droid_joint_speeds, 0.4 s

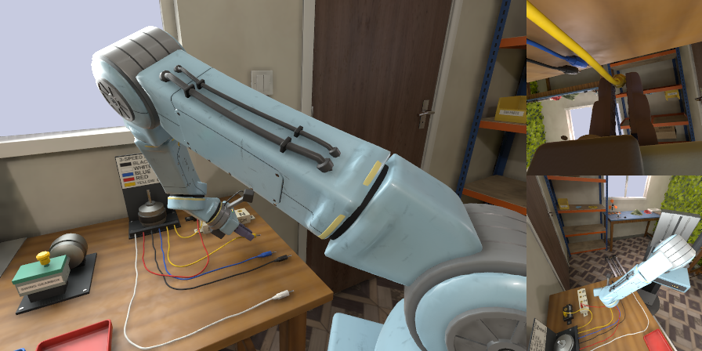R joints 6 61 -31 99 -34 55 -62, 425 -316 46, -57 -44 -70, 60 -80 1, 11. Torso joints 530. Base. Camera 166 226 431, 34 -87 -35, -93 -36 -3

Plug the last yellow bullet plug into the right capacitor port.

[0.65, -0.52, 0.49, -0.19, 0.50, -0.13, -0.43, 0.93, -0.001, 0.000, 0.000, 0.000]
